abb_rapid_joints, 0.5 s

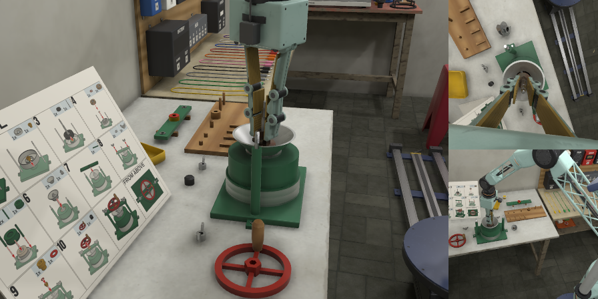R joints -43 48 89 0 42 -17, 669 588 154, 0 0 -100, -87 50 0, 22. Torso joints 145. Camera 560 1462 517, 19 -88 -43, -98 -21 -1
MoveAbsJ [-42.6,48.5,89.1,0.2,42.2,-17.5], vmax, fine, tool0;
g_MoveTo 21.6;
Set_torso [144.6];

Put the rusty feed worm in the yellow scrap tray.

MoveAbsJ [-42.6,46.4,88.5,0.1,44.8,-17.4], vmax, fine, tool0;
g_MoveTo 0.0;
